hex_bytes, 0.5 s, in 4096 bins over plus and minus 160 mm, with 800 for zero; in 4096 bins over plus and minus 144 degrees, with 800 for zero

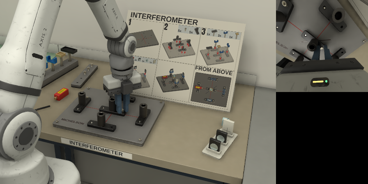R -42 635 993, 0 100 0, 90 0 44, 14. Base. Camera 670, 1 50 87, 100 -1 0

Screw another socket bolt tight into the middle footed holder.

7FE7F87537FE801534E07800800800
